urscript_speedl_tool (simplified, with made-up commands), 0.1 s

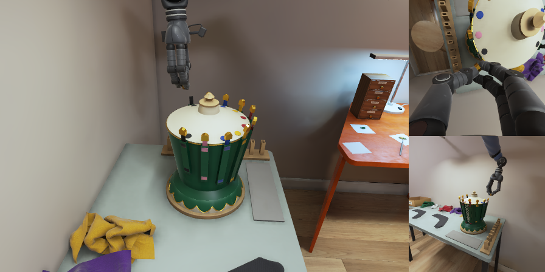R -59 299 813, 10 97 -21, -23 -18 -96, 0, tips 0 -7 175, 15 13 178, -15 1 174. Base. Camera 619, 1 52 85, 100 -3 0

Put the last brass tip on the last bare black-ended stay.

speedl(in_tool([0.056, 0.004, 0.031, -0.16, 0.18, 0.19]), a=5)
rq_move(255)
set_thumb([0.000, 0.000, 0.000])
set_index([0.000, 0.000, 0.000])
set_middle([0.000, 0.000, 0.000])
set_base([0.000, 0.000, 0.00])
